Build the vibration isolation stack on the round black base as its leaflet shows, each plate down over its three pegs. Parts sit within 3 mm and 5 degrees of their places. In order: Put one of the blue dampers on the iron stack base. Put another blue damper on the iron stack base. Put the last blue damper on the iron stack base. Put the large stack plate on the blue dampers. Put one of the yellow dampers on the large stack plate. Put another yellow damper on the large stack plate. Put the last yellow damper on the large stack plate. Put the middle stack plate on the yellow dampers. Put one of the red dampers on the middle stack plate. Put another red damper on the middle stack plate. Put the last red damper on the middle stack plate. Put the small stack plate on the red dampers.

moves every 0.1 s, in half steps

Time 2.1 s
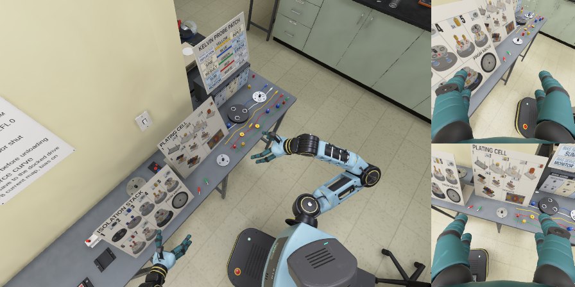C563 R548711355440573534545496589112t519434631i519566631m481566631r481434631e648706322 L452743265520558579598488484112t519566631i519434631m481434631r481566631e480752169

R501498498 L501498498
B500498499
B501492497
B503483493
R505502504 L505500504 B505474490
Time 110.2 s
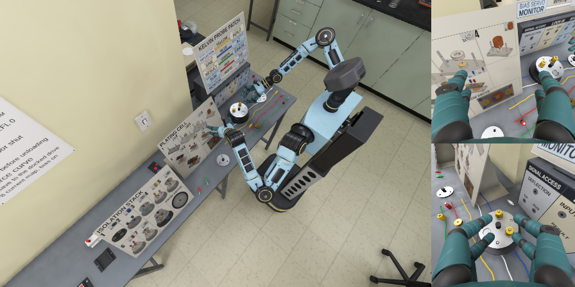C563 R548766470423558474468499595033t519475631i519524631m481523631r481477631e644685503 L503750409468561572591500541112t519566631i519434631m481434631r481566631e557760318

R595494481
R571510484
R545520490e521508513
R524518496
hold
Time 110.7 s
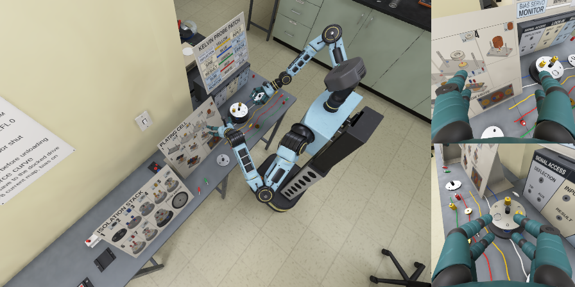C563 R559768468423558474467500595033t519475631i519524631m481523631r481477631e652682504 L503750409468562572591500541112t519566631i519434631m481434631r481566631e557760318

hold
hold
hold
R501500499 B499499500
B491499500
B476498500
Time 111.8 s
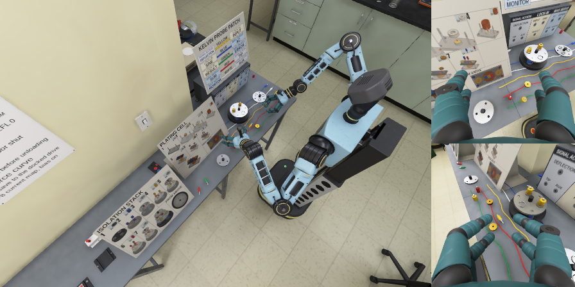C563 R580768450423558474467499594033t519475631i519524631m481523631r481477631e671683488 L524750391467561572591500541112t519566631i519434631m481434631r481566631e577760302

B479498499
hold
hold
hold
hold
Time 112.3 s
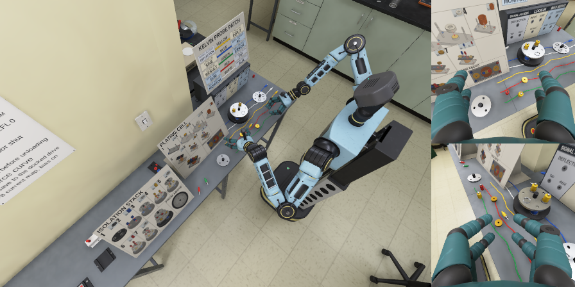C563 R583769449423558474467500595033t519475631i519524631m481523631r481477631e676683485 L526751390468562572591500541112t519566631i519434631m481434631r481566631e581760299

hold
hold
hold
hold
R490504487 L490506498500496500500
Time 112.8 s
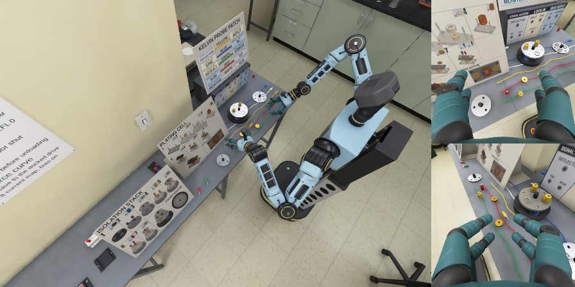C563 R583769448423558474467500595033t519475631i519524631m481523631r481477631e676683485 L527750389468561572591500541112t519566631i519434631m481434631r481566631e581760299

R482506470500498500500 L480512491500490500500
R468510450500496500500 L468522487500480500500
R456514437501494499500 L458528485500472500500
R443520424501492499500 L452532485500466500500
R435522413501490499500 L451534484500464500500
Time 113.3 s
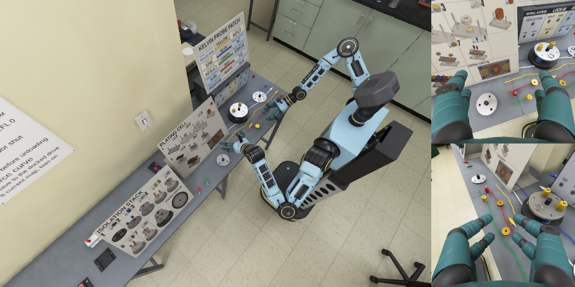C563 R577771440424559472465500594033t519475631i519524631m481523631r481477631e662682478 L520755387459562567586500552112t519566631i519434631m481434631r481566631e582761299

R431524405500490500500 L451536484500464500500
R427522404500488500500e408520428 L458536485499466501500
R424522407499488499500e414524422 L470534490500476503500
R418520409501488499500e421530421 L483530494500484503500
R412518418501490499500e431544434 L494520497
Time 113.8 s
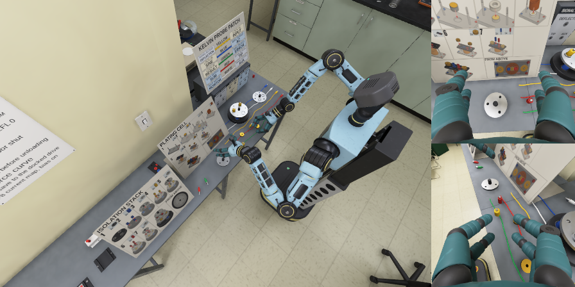C563 R558777418428560465456500590033t519475631i519524631m481523631r481477631e642687463 L509763384444562556571500571112t519566631i519434631m481434631r481566631e583763300

R409514426500490500500e442554445
R416512442500492500500
R427514453500494500500 L503498500500500500500
R450520471
R471522481
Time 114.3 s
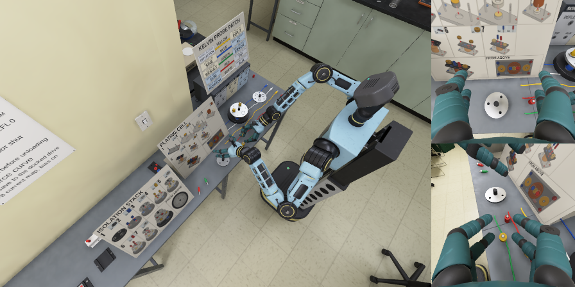C563 R540781405432562461451501587033t519475631i519524631m481523631r481477631e632699453 L509765384443562555570500572112t519566631i519434631m481434631r481566631e584763300

R487516493
L504498501
R503502500
hold
hold
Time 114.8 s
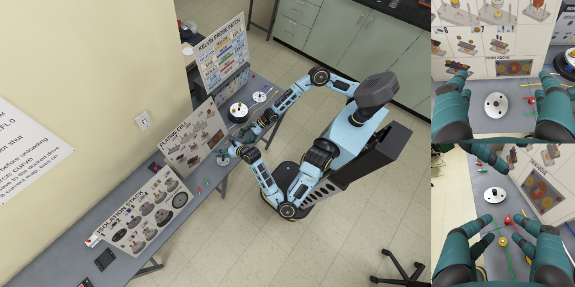C563 R539783404431561461451500587033t519475631i519524631m481523631r481477631e631702452 L509765384443562555570500572112t519566631i519434631m481434631r481566631e584763300

hold
hold
R503510500
R504522499
R506534497
R506538500
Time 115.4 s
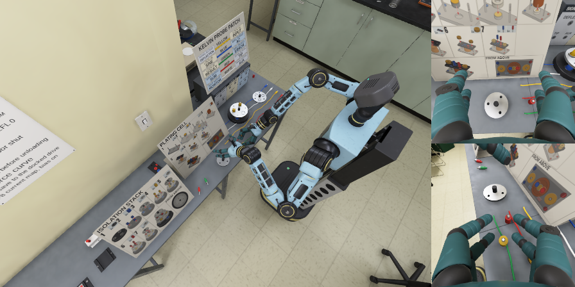C563 R539787403431561461451500587033t519475631i519524631m481523631r481477631e630704451 L509765384443562555570500572112t519566631i519434631m481434631r481566631e584763300

R506538500
R504534501
R503526500
R503520500
hold
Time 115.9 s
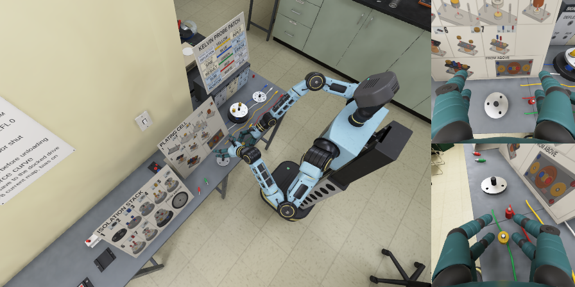C563 R539794403431561461451500587033t519475631i519524631m481523631r481477631e629710451 L509765384443562555570500572112t519566631i519434631m481434631r481566631e584763300

R503504500
hold
hold
Rm500492500r500508500
Rm500486496r500514496
Rm500486495r500514495
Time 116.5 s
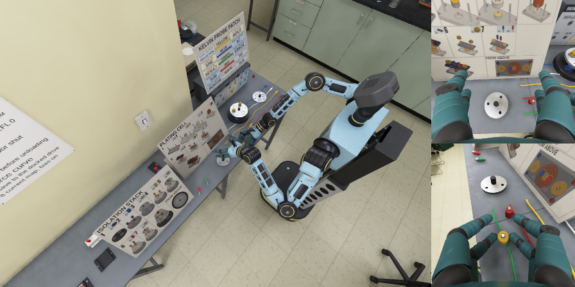C563 R539795403431561461451500587033t519475631i519524631m481517631r481483631e629711451 L509765384443562555570500572112t519566631i519434631m481434631r481566631e584763300

Rm500486495r500514495
Rm500486494r500514494
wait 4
R503486500
R503470500
R504450501
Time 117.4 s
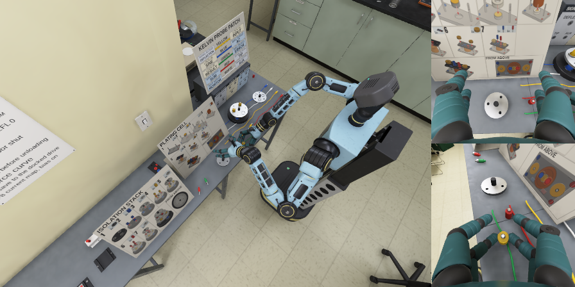C563 R539793403431561461451500587033t519475631i519524631m481515629r481485629e629709451 L509765384443562555570500572112t519566631i519434631m481434631r481566631e584763300

R504436504
R505426523500506500500
R508422545500512500500
R514432575500518500500
R518448597500522500500
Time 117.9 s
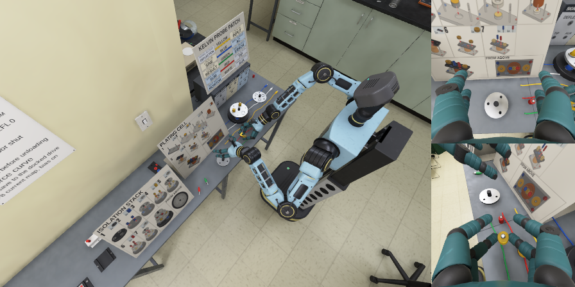C563 R540778410429561466456500590033t519475631i519524631m481515629r481485629e633695453 L509765384443562555570500572112t519566631i519434631m481434631r481566631e584763300

R519464612500526500500
R519474618500528500500e529460522
R519480621500528500500e528466520
R519482621500528500500e528474523
R519486615500526500500
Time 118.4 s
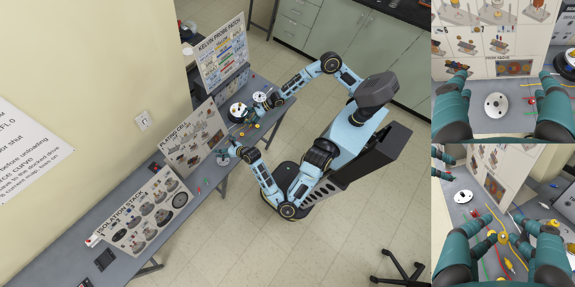C563 R543772436423561480475500597033t519475631i519524631m481515629r481485629e641686459 L509765384443562555570500572112t519566631i519434631m481434631r481566631e584763300

R518488608500522500500
R517490595500518500500
R514496581500514500500
R512506555
R508516534
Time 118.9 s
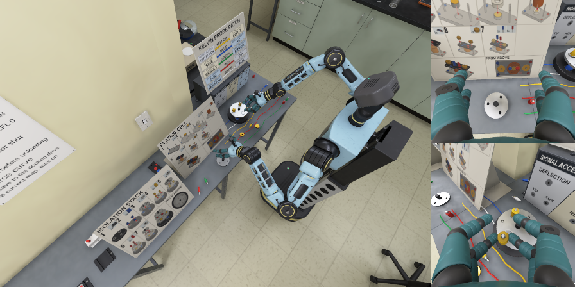C563 R546771456421561490488501599033t519475631i519524631m481515629r481485629e646685466 L509765384443562555570500572112t519566631i519434631m481434631r481566631e584763300

R505514517
hold
R504500501503500500500
hold
hold
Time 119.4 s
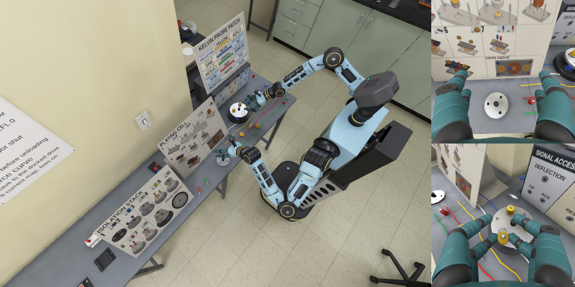C563 R547773458421561491488500599033t519475631i519524631m481515629r481485629e646687467 L509765384443562555570500572112t519566631i519434631m481434631r481566631e584763300

hold
hold
R490500498
R477504497499500501500
R470512495
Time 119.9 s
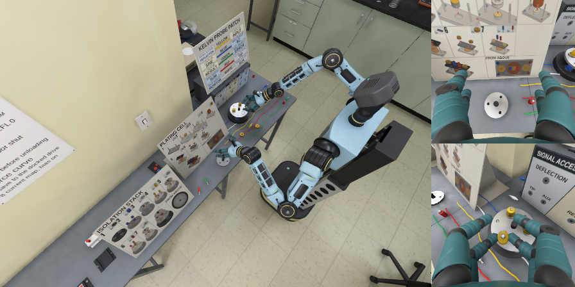C563 R544773458421561491488500599033t519475631i519524631m481515629r481485629e645688467 L509765384443562555570500572112t519566631i519434631m481434631r481566631e584763300

R473520498
R484522498
R496522499500500500500
R501518499
R503516500
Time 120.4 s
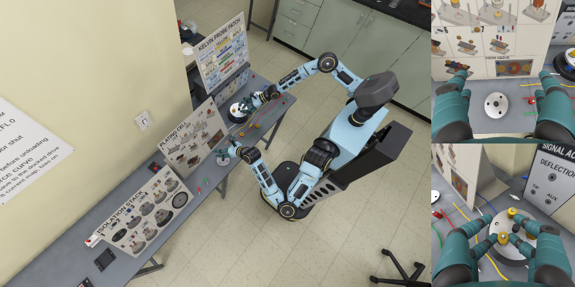C563 R541778457421561490488500599033t519475631i519524631m481515629r481485629e642693467 L509765384443562555570500572112t519566631i519434631m481434631r481566631e584763300

R503514500
R503510500
R503506500
hold
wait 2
Rm500508500r500492500
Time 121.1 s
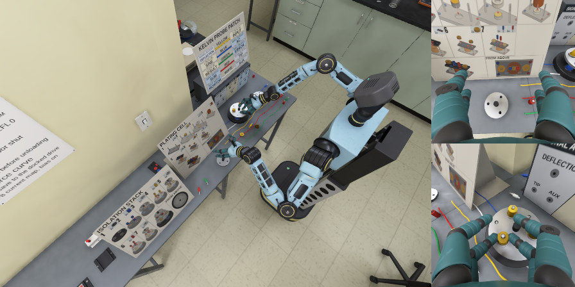C563 R541780457421561490488500599033t519475631i519524631m481515629r481485629e641695467 L509765384443562555570500572112t519566631i519434631m481434631r481566631e584763300

Rm500507499r500493499
Rm500506498r500494498
Rm500507500r500494500
Rm500503502r500497502
Rm500501502r500499502
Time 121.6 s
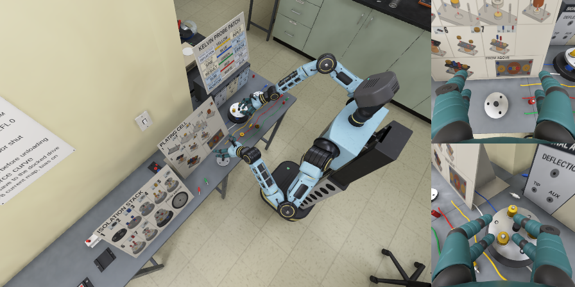C563 R541780457421561490488500599033t519475631i519524631m481524629r481476629e641695467 L509765384443562555570500572112t519566631i519434631m481434631r481566631e584763300

Rm500499502r500501502
hold
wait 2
R503482500
R507466502
R523452503
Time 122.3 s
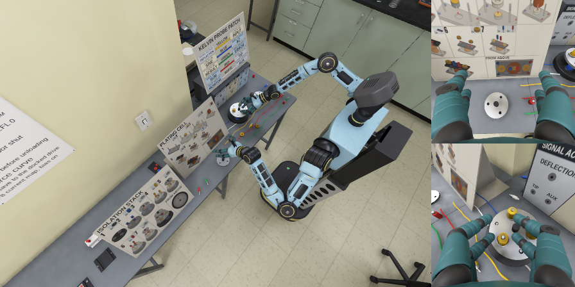C563 R541778457421561490488500599033t519475631i519524631m481523631r481477631e642693467 L509765384443562555570500572112t519566631i519434631m481434631r481566631e584763300

R544450505
R573460510500502500500e549444516
R594478517500504500500e564456535
R603494537499506499500e577480557
R594504560499506499500e586506575
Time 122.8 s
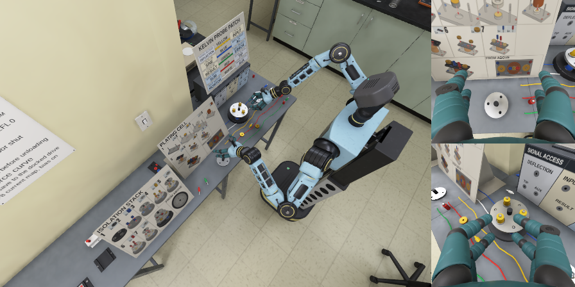C563 R558771462421561493491500600033t519475631i519524631m481523631r481477631e653683472 L509765384443562555570500572112t519566631i519434631m481434631r481566631e584763300

R578512583499506499500e586526578
R563516597499506499500e581538572
R550520607500508497500e571542559
R542518610e563542548
R538520608501506499500
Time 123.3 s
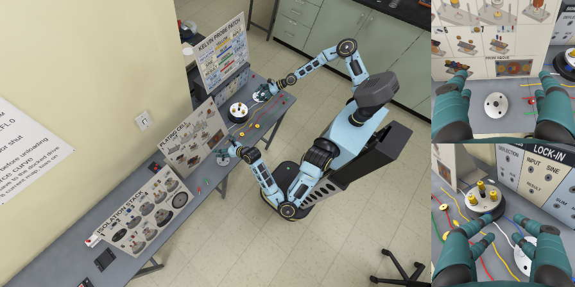C563 R570774484421562496496500600033t519475631i519524631m481523631r481477631e671690487 L509765384443562555570500572112t519566631i519434631m481434631r481566631e584763300

R535522602500506500500
R529524591500506500500
R525528575
R517530550501504499500
R511530526
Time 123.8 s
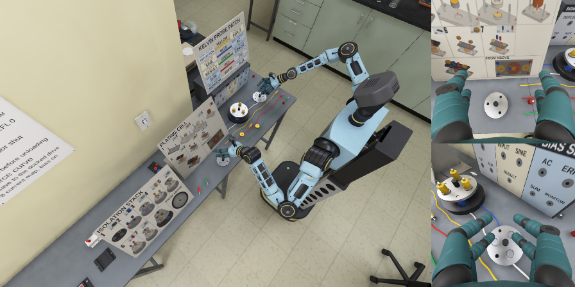C563 R575780500422562499499500600033t519475631i519524631m481523631r481477631e680701493 L509765384443562555570500572112t519566631i519434631m481434631r481566631e584763300

R505522509
hold
hold
hold
R501498499
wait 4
R501498499
R500498497
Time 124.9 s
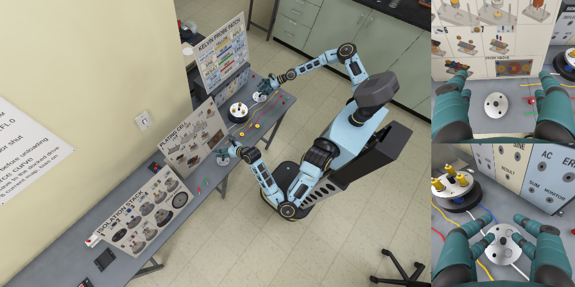C563 R575783502422562500499500600033t519475631i519524631m481523631r481477631e680703494 L509765384443562555570500572112t519566631i519434631m481434631r481566631e584763300

hold
hold
hold
R503510500
R503522500
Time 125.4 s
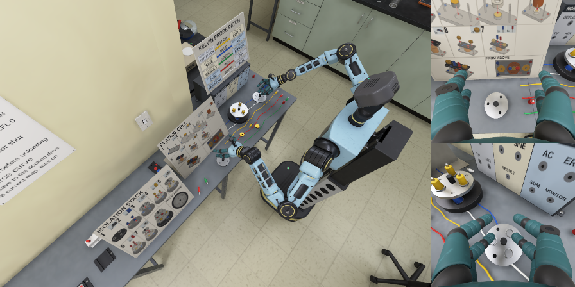C563 R575784501422563500499500600033t519475631i519524631m481523631r481477631e680704494 L509765384443562555570500572112t519566631i519434631m481434631r481566631e584763300

R501534499
R501536499
R501536499
R501530499
R503524500
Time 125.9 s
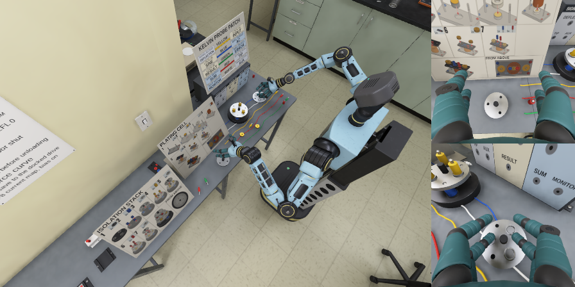C563 R575791501422563500499500600033t519475631i519524631m481523631r481477631e679710494 L509765384443562555570500572112t519566631i519434631m481434631r481566631e584763300

R501520499
hold
hold
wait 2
R503500500t500512500i500488500m500489500r500511500
R503502500
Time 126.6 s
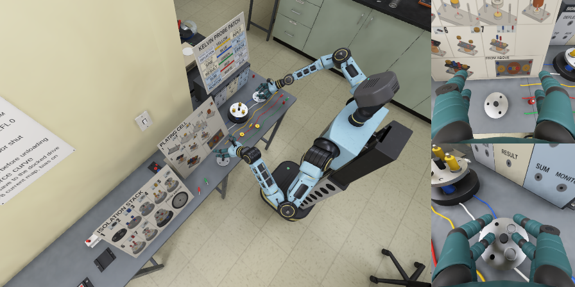C563 R575793501422562500499500600029t519477631i519523631m481521631r481479631e679712495 L509765384443562555570500572112t519566631i519434631m481434631r481566631e584763300

R504504501t500512500i500488500m500489500r500511500
Rt500506498i500490497m500490497r500510497
Rt500512494i500480490m500479490r500521490
Rt500518489i500472481m500468480r500532480
Rt500514492i500478486m500470482r500530482
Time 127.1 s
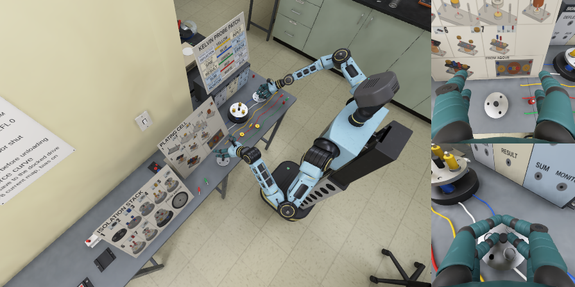C563 R575794502422562500499500600000t519493628i519504627m481513631r481487631e679713495 L509765384443562555570500572112t519566631i519434631m481434631r481566631e584763300

Rt500506497i500489494m500478489r500522489
Rt500499500i500500499m500488494r500513494
Rt500492503i500510503m500498499r500503499
Rt500493502r500503499
Rt500498501i500503501m500492497r500508497
R503500500t500511495i500485492m500477489r500522489
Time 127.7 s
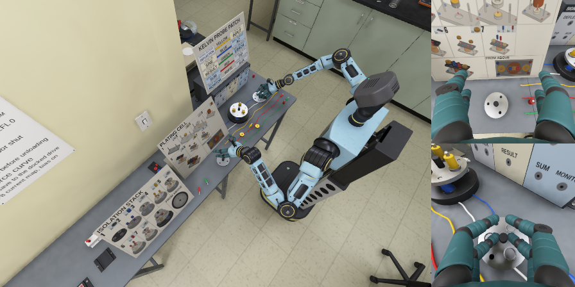C563 R575794502422562500499500600007t519487630i519511629m481514631r481486631e679713495 L509765384443562555570500572112t519566631i519434631m481434631r481566631e584763300

Rt500521489i500471482m500466479r500534478
Rt500509495i500484492m500465477r500535476
Rt500485504i500515505
Rt500486504i500514505
Ri500514505r500534477
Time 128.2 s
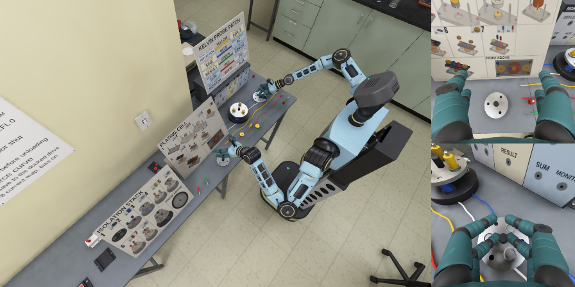C563 R575794502422562500500500600011t519483630i519510628m481513630r481487630e679713495 L509765384443562555570500572112t519566631i519434631m481434631r481566631e584763300

Ri500511503
hold
hold
hold
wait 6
Re504506501
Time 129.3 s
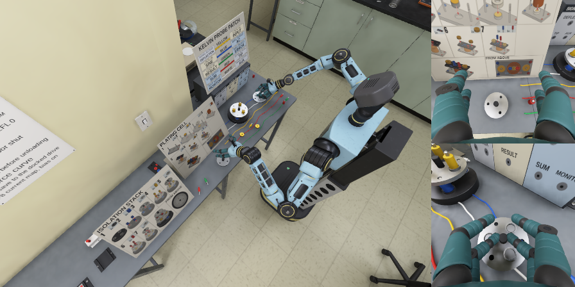C563 R575794502422562500500500600026t519479631i519521631m481513630r481487630e679713495 L509765384443562555570500572112t519566631i519434631m481434631r481566631e584763300

Re504508501
Re504508501
Re503508500
R503500497e541564508 Le497500503
Re556590507
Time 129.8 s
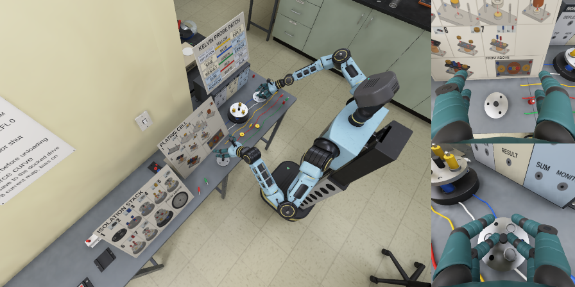C563 R575794501422562498498501600026t519479631i519521631m481513630r481488630e680714495 L509765384443562555570500572112t519566631i519434631m481434631r481566631e584763300

Re564608503
Re559608495
R507498521e544594488
Re529580484
Re523578478
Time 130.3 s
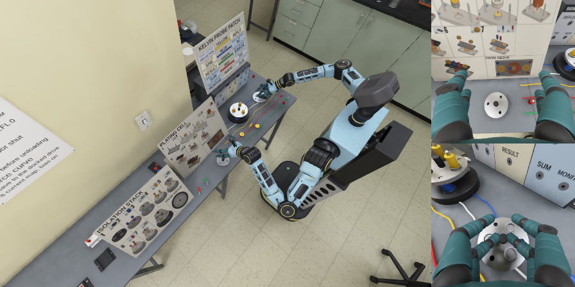C563 R575794501422563499499500600026t519479631i519521631m481512630r481488630e690735494 L509765384443562555570500572112t519566631i519434631m481434631r481566631e584764300

Re517576475
Re513576471
R503494500e509568469
R503482500e506540480
R503464500
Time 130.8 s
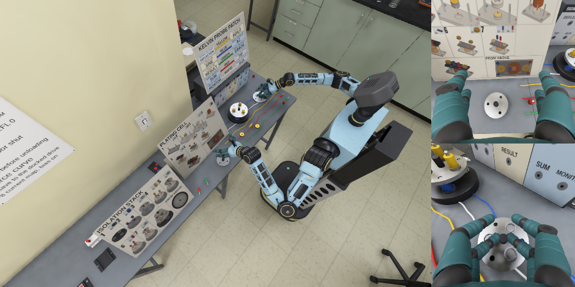C563 R575794502422563499499500600026t519479631i519521631m481513630r481488630e693749488 L509765384443562555570500572112t519566631i519434631m481434631r481566631e584764300

R500438497
R496420487499502501500
R481410469500504500500
R466412447500506500500
R449424424500508500500
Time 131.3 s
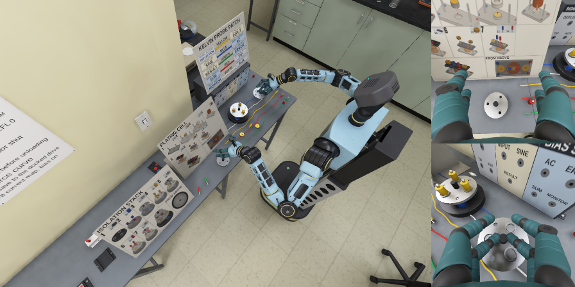C563 R572778498422563501502500600026t519479631i519521631m481513630r481488630e691746490 L509765384443562555570500572112t519566631i519434631m481434631r481566631e584764300

R438440407500510500500
R430450398501512501500
R430458395501512501500e408506477
R433460398500510503500e409502471
R438466404499508501500e411500469
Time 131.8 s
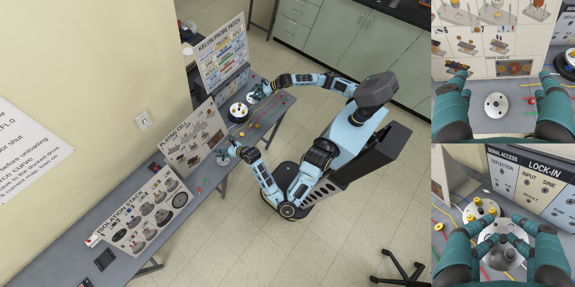C563 R557768477422562508510500600026t519479631i519521631m481513630r481488630e674748486 L509765384443562555570500572112t519566631i519434631m481434631r481566631e584764300

R446472416499508501500e420500466
R456482431e434498469
R470496451
R485506470
R496506484500500500500
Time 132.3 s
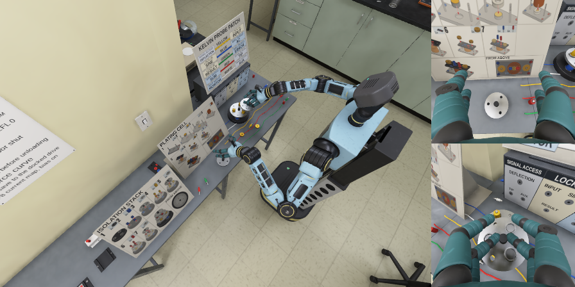C563 R547765463422562510513500599026t519479631i519521631m481513630r481488630e661748480 L509765384443562555570500572112t519566631i519434631m481434631r481566631e584764300

hold
hold
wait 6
R506496500
hold
hold
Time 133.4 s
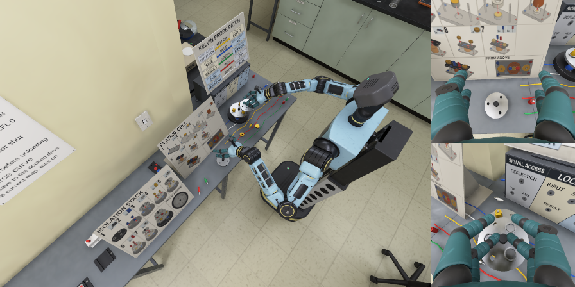C563 R547766462422562510513500599026t519479631i519521631m481513630r481488630e661748480 L509765384443562555570500572112t519566631i519434631m481434631r481566631e584764300

R504496501
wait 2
R490498501500502500500
R474498502
R459500503500504500500
R453500506500506500500
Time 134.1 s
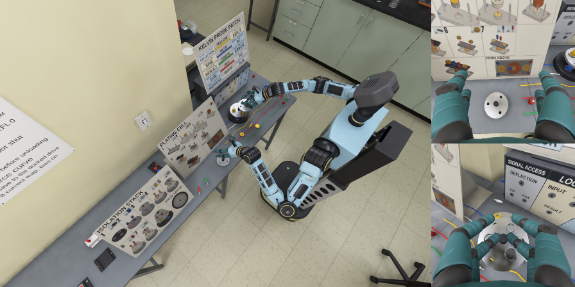C563 R543767463423563511514500599026t519479631i519521631m481513630r481488630e657748478 L509765384443562555570500572112t519566631i519434631m481434631r481566631e584764300

R453502506
R459508506
R474514505
R489518503
R500516500
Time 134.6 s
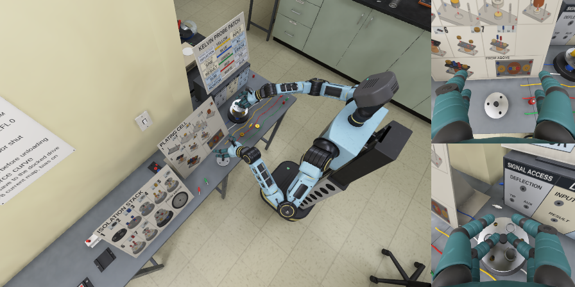C563 R534769464423563512516500599026t519479631i519521631m481513630r481488630e651747473 L509765384443562555570500572112t519566631i519434631m481434631r481566631e584764300

R503514500
R504510499
R504508499
hold
hold
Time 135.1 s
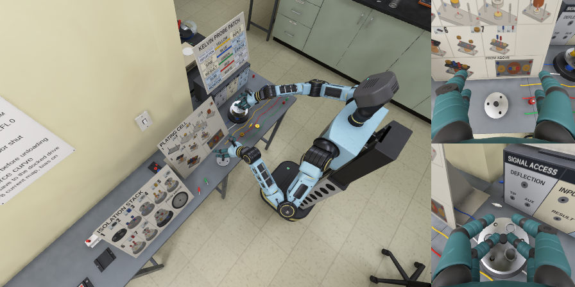C563 R534773464423562513516500599026t519479631i519521631m481513630r481488630e651748472 L509765384443562555570500572112t519566631i519434631m481434631r481566631e584764300

hold
Rm500502499r500497499
Rm500506499r500494499
hold
Rm500506498r500494498
R503502500m500505500r500495500
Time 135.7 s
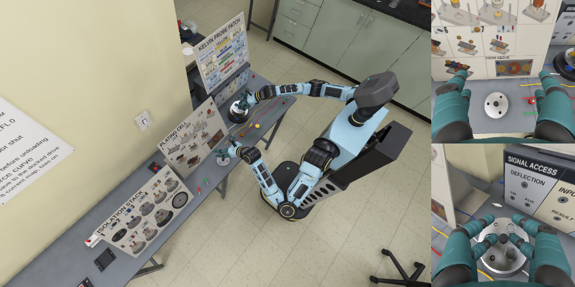C563 R534773464423562513516500599026t519479631i519521631m481518629r481482629e651748472 L509765384443562555570500572112t519566631i519434631m481434631r481566631e584764300

Rm500502502r500498502
hold
hold
hold
hold
R504480501
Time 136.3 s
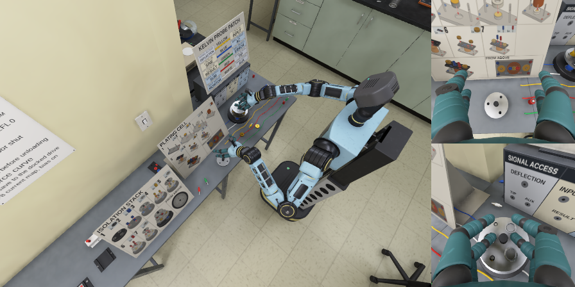C563 R534773464423562513517500599026t519479631i519521631m481520631r481480631e651748472 L509765384443562555570500572112t519566631i519434631m481434631r481566631e584764300

R507460504501502501500e497480511
R519450523501504501500
R536456546501508501500
R551476573501516504500
R562500593503524506500
